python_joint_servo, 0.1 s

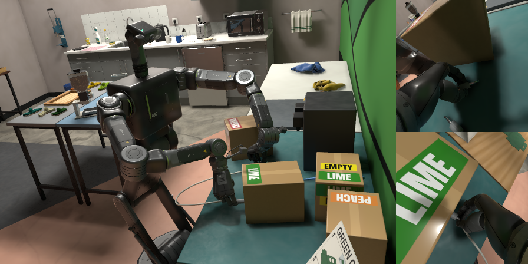R joints 71 29 -88 93 51 -87 126, 503 -111 56, -2 34 -94, 55 -78 -30, 4, tips 14 36 125, 23 59 125, 7 51 126, -11 43 56, -22 42 51. L joints 87 21 -125 68 -68 93 25, 428 234 20, 3 12 -99, 95 -32 -1, 12, tips 15 -34 124, 24 -61 125, 6 -60 125, -10 -43 56, -22 -42 51. Torso joints 371. Base. Camera 1151 -980 857, -61 68 -42, 78 62 -13
right.servo_j([1.239, 0.504, -1.529, 1.617, 0.897, -1.521, 2.197])
right.gripper.move(0.004)
right.move_thumb(0.014, 0.036, 0.125)
right.move_index(0.023, 0.059, 0.125)
right.move_middle(0.007, 0.051, 0.126)
right.move_ring(-0.011, 0.043, 0.056)
right.move_little(-0.022, 0.042, 0.051)
left.servo_j([1.524, 0.374, -2.174, 1.194, -1.187, 1.622, 0.436])
left.gripper.move(0.012)
left.move_thumb(0.015, -0.034, 0.124)
left.move_index(0.024, -0.061, 0.125)
left.move_middle(0.006, -0.060, 0.125)
left.move_ring(-0.010, -0.043, 0.056)
left.move_little(-0.022, -0.042, 0.051)
torso.move(0.371)
base.move(0.000, 0.000, 0.000)

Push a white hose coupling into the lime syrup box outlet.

right.servo_j([1.239, 0.503, -1.527, 1.615, 0.898, -1.520, 2.194])
right.gripper.move(0.000)
right.move_thumb(0.017, 0.058, 0.117)
right.move_index(0.023, 0.052, 0.123)
right.move_middle(0.005, 0.042, 0.121)
left.servo_j([1.524, 0.374, -2.174, 1.191, -1.187, 1.622, 0.434])
left.gripper.move(0.000)
left.move_thumb(0.017, -0.055, 0.116)
left.move_index(0.022, -0.050, 0.121)
left.move_middle(0.006, -0.050, 0.120)
left.move_ring(-0.011, -0.043, 0.055)
left.move_little(-0.021, -0.041, 0.051)
